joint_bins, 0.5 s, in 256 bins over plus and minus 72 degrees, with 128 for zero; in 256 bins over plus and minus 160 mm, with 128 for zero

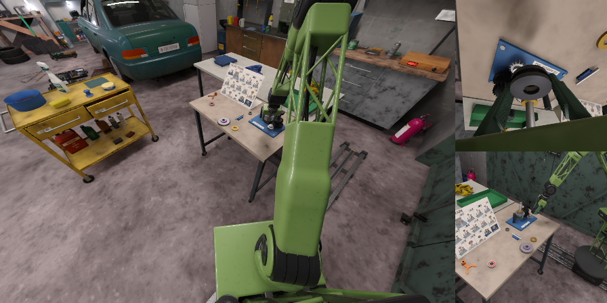R joints 13 40 115 1 4 -3, 844 -188 129, 35 -8 -93, 20 98 -1, 65. Torso joints 676. Base. Camera 17 186 793, 64 -7 -76, -11 -99 0

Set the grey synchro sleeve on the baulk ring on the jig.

131 126 107 136 150 114 134 128 128 128 128
